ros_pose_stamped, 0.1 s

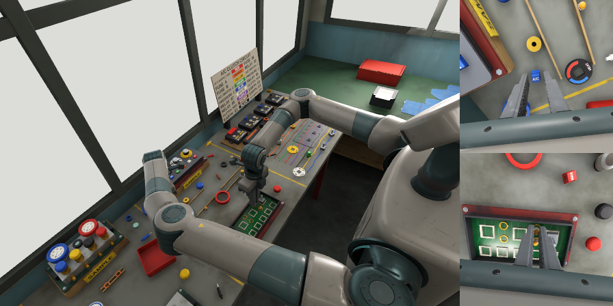R 501 -35 48, 0 0 -100, -6 -100 0, 10. L 789 158 35, 1 0 -100, -95 31 0, 30. Camera 166 483 907, 47 -56 -69, -81 -59 -7
right_pose: {position: {x: 0.5010, y: -0.0346, z: 0.0484}, orientation: {x: -0.999, y: 0.032, z: 0.002, w: 0.001}}
right_gripper: {position: 0.0100}
left_pose: {position: {x: 0.7888, y: 0.1582, z: 0.0351}, orientation: {x: -0.586, y: 0.810, z: -0.001, w: 0.003}}
left_gripper: {position: 0.0295}

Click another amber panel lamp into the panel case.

right_pose: {position: {x: 0.5012, y: -0.0349, z: 0.0400}, orientation: {x: -0.999, y: 0.032, z: 0.001, w: 0.001}}
right_gripper: {position: 0.0004}
left_pose: {position: {x: 0.7890, y: 0.1580, z: 0.0350}, orientation: {x: -0.586, y: 0.810, z: 0.000, w: 0.003}}
